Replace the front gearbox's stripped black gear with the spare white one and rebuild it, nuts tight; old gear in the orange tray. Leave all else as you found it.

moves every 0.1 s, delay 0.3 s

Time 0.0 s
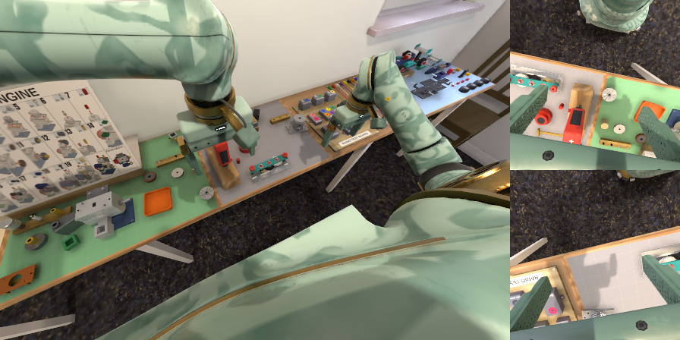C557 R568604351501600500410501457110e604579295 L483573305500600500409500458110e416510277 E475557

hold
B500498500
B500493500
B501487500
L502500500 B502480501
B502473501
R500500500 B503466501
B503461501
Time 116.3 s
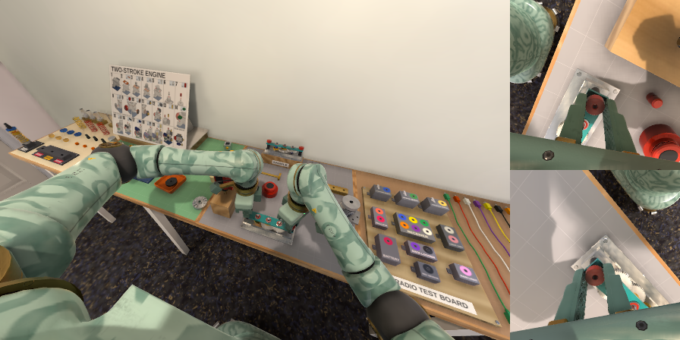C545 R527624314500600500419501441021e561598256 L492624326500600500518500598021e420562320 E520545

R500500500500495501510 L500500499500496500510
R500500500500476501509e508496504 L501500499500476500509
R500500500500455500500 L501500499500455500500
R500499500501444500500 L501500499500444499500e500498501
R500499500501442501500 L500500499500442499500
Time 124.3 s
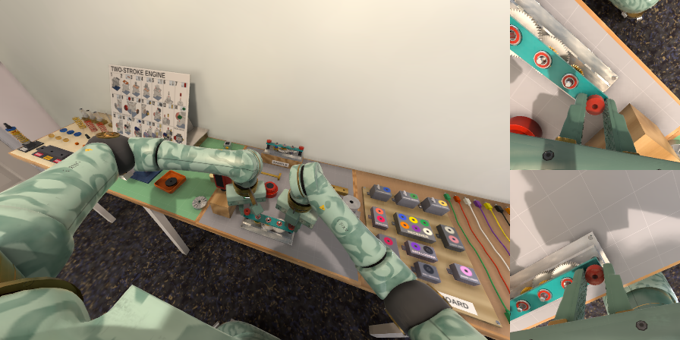C545 R527624314500600500577500436022e569593259 L492624326500600500400500492021e420557322 E520545

R500501499499560499500 L500500499500559501500e499509497
R500501499499560499500 L500500499500558501500
R500501499499560500500 L500500499500558501500
R500501499499559500500 L500500500500558501500
R500501499498551500510 L500500500500551501510
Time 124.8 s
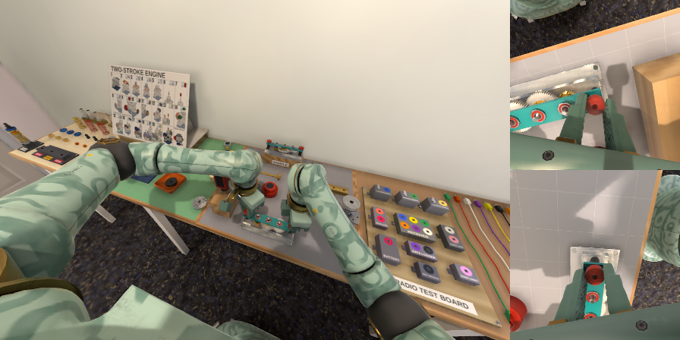C545 R527624314500600501485501401022e562598256 L492624326500600500443500582021e420560321 E520545

R500501499499513500509e509495505 L500500500500513500509
R500500500500470500500 L500500499500469500500
R500499500500447501500 L500499499500446500500
R500499500500442501500 L500499499500442500500
R500499500501442501500e516490507 L500499500500442500500
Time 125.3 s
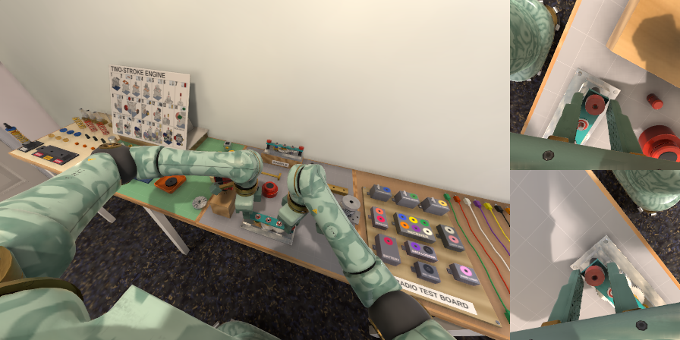C545 R527624314500600501430501429031e562597256 L492625326500600500502500600030e420562320 E520545

R500499500501441501500e512492505 L500499500500441500500
R500499499501442501500e506496502 L500499499500441500500
R500499499501442501500e500501499 L500500499500442499500
R500499500501442501500e500501499 L500499500501441499500
R500499500501449500469e500500500 L500499500500449500470
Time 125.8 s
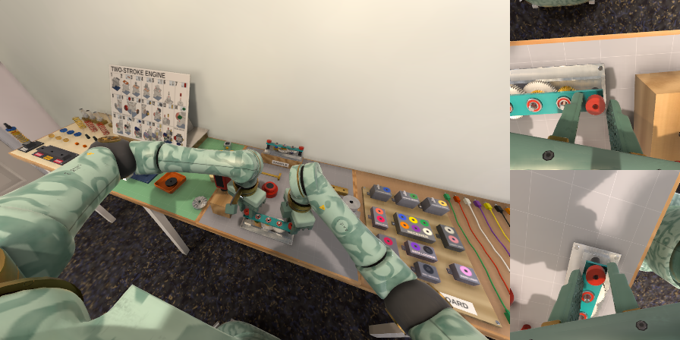C545 R527624314500600500526500403031e569593260 L492625326500600500415500552030e420559321 E520545

R500499499501488500500 L500499500500488500500
R500500499500531500500 L500500499500531500500
R500500499499554500500 L500500499500554500500
R500500499499558499500 L500500500500558500500e499509497
R500500499499559499500 L500500500500558500500
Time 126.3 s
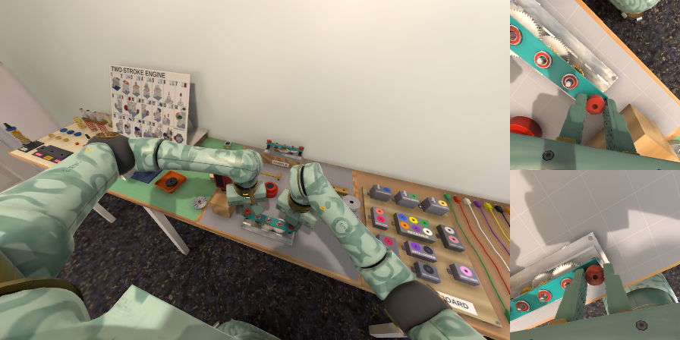C545 R527624314500600500577500436021e569593259 L492624326500600500400500493021e421557322 E520545

R500501499499559500500e489505496 L500500500500558500500
R500501499499559500500 L500500500500558501500
R500501499498558500500 L500500500500558501500
R500501499498558500500 L500500500500559501500
R500501499498550500510e504498503 L500500500500551500510
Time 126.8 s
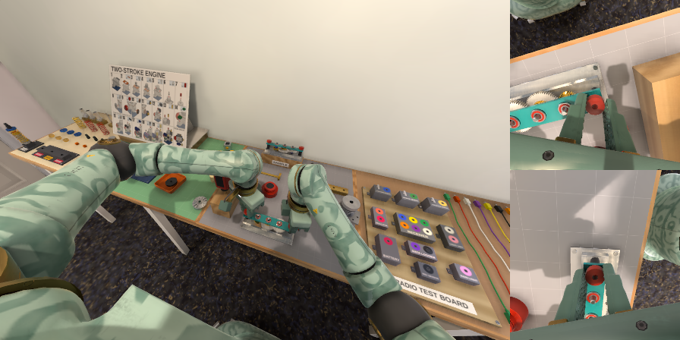C545 R527624314500600501484501401021e562598256 L492624326500600500443500582021e420560321 E520545

R500500500499512500509 L500500500500512500509
R500500500500470500500 L500500499500469500500
R499499500501447501500e515491506 L500499499500447500500
R500499500501442501500 L500499499501442500500
R500498500501441501500 L500500500500441500500
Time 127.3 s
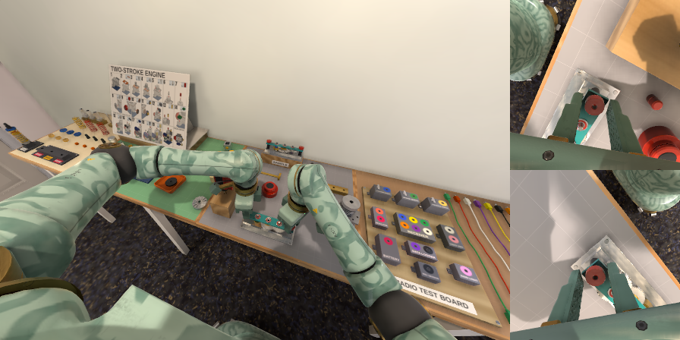C545 R527624314500600500430500429030e562597256 L492625326500600499501501600030e420562320 E520545

R500499499501442501500 L500500500500442500500
R500499500501442501500e505497503 L500499500500442500500e500497501
R500500499501443500500e499501500 L500499499500442500500
R500499499501442500500e498502500 L500499499500442499500
R500499500501449500470e500500500 L500499499501449499469
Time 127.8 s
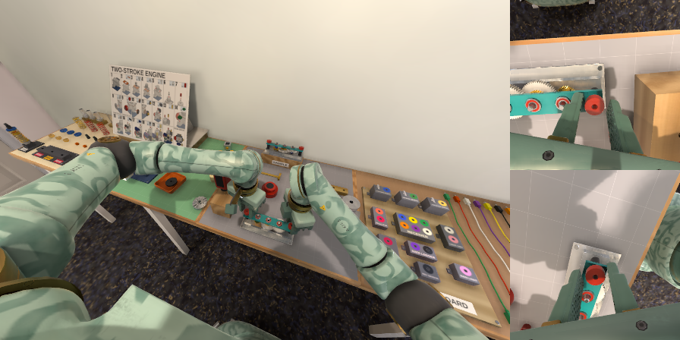C545 R527624314500600500526500404030e570593259 L492625326500600500415500552030e420559321 E520545

R500500500500489500500 L500500499500488500500
R500500499499531500500 L500500499500530500500
R500500499499554500500 L500500500500554501500
R500500499499559499500 L500500500500559501500
R500501499499559499500 L500500500500559501500
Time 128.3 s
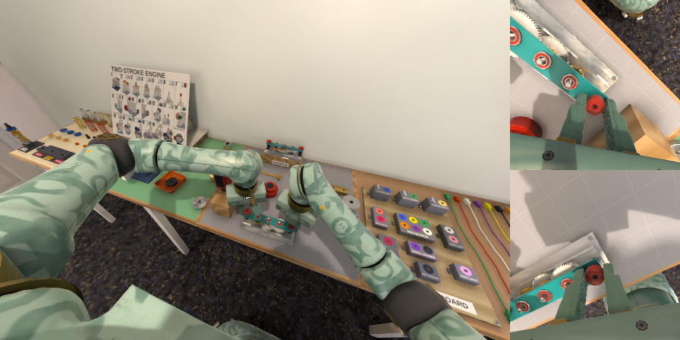C545 R527624314500600500577500436021e569593259 L492625326500600500400500493021e420557322 E520545

R500501499499559499500e489505496 L500500500500558500500
R500501499499559499500 L500500500500559501500
R500501499498559500500 L500500500500559501500
R500501499498559500500 L500500500500558500500
R500501499498554500500 L500500500500554500500
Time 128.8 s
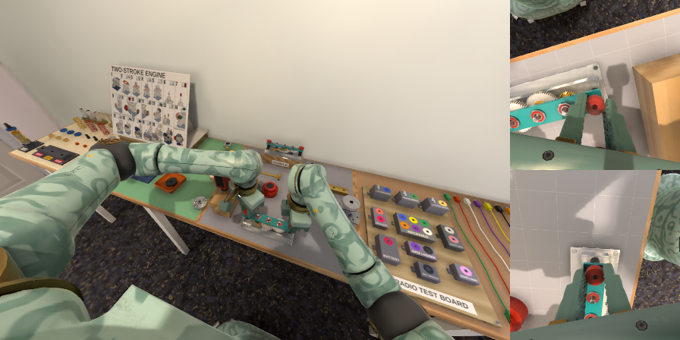C545 R527624314500600501484501401021e562598256 L492625326500600500443500582021e420560321 E520545

R500501499498535500500 L500500500500535500500
L500500500500514500500
R500501499499502500500
hold
R500501499499496500510 L500500499500496500510
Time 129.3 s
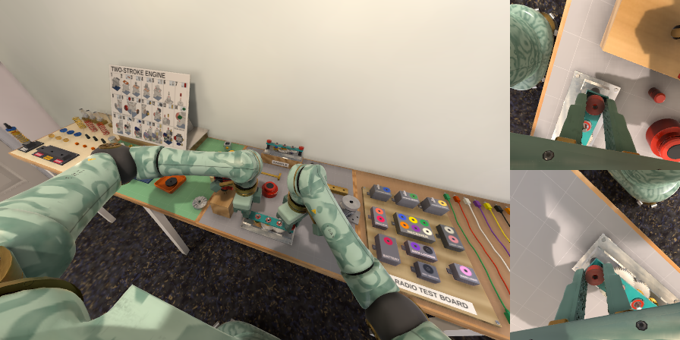C545 R527624314500600501416501446021e561598256 L492625326500600500522500597021e420562320 E520545

R500501499500476500509e509496504 L500500499500477500509
R500500500500455501500 L500500499500455500500
R500498500500443501500 L500500499500444500500
R500498500501442501500 L500500500500442500500e501497501
R500499500501442501500 L500500500500442500500
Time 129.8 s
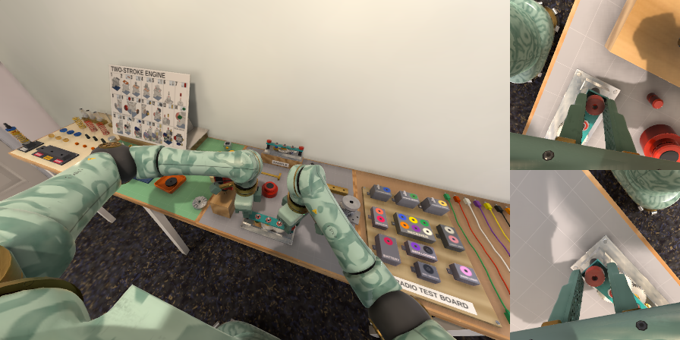C545 R527624314501600501430501429030e562597256 L492625326500600500502500600021e420562320 E520545

R500499500501442501500 L501500499501442500500
R500499500501442501500e506496503 L501499499501441499500
R500500499501442501500e502499500 L500499499500441499500
R500500499501442500500e499501499 L499499500500441499500
R500499500501449500470e499501500 L500499500500449500470
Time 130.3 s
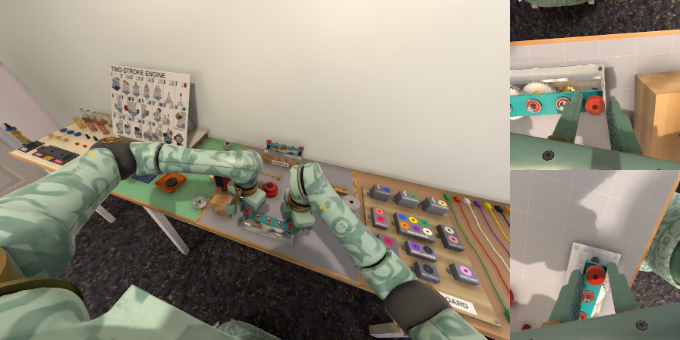C545 R527624314500600500526500403030e569593259 L492625326500600500415500552030e420560321 E520545

R500499500500488500500 L500500499500488500500
R500500499500531500500 L500500499500531500500
R500500499500554500500 L500500499500554500500
R500500499499559500500 L500500500500558501500
R500500499499559499500 L500500500500558501500
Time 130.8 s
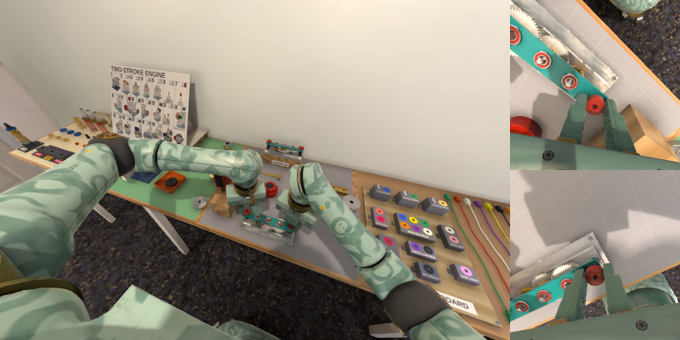C545 R527624314500600500577500437021e569593259 L492624326500600500400500493021e420557322 E520545

R500500499498560499500 L500500500500559501500
R500500499498559500500 L500500500500558501500
R500500499499559500500 L500500500500558501500
R500501499499559500500 L500500500500559501500
R500501499498550500510 L500500500500550501510e500508497
